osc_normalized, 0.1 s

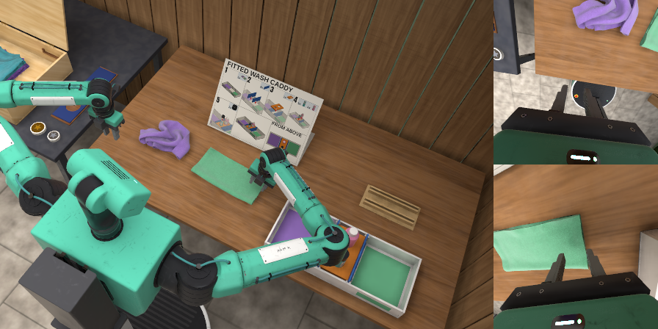R 593 -197 59, 1 19 -98, -7 -98 -19, 43. L 421 311 236, -1 -1 -100, 0 -100 1, 32. Base. Camera -264 -488 1562, 51 21 -84, 46 -89 6

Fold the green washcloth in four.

[0.001, -0.004, -0.076, 0.000, 0.000, 0.000, 0.22, 0.000, 0.000, 0.000, 0.000, 0.000, 0.000, 0.42, 0.000, 0.000, 0.000]
